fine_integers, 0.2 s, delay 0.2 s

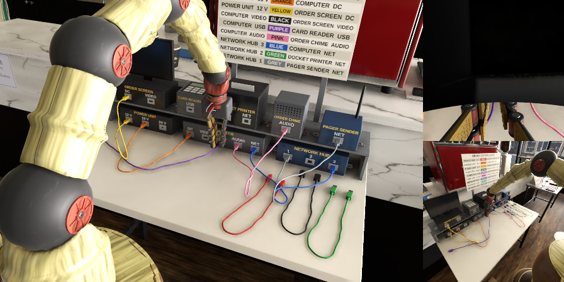R 711 303 46, 17 7 -98, 40 -92 0, 16. Base. Camera -83 -434 682, 62 60 -51, 71 -70 3
71145,30281,4599,-30291,-6268,-2775,1580,0,0,0

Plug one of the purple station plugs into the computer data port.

72172,30716,4707,-30280,-6266,-2824,0,-3,2,0
